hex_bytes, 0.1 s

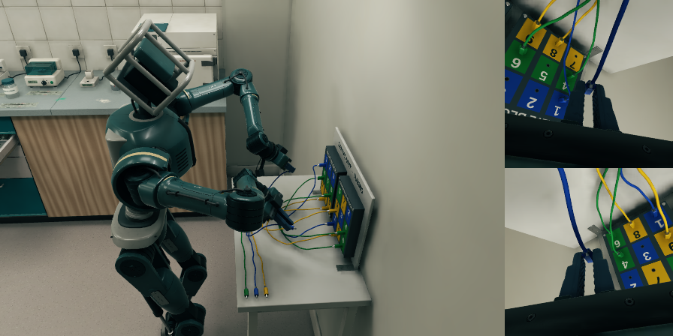R 127 859 933, 67 72 -17, 34 -10 94, 12. L 154 832 1217, 62 72 31, -54 9 84, 12. Base. Camera 1016, 1 56 83, 100 -1 0

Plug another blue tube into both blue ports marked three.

7E58AD8AE74F80775EFF67C872C8438A781A886FFF800800800
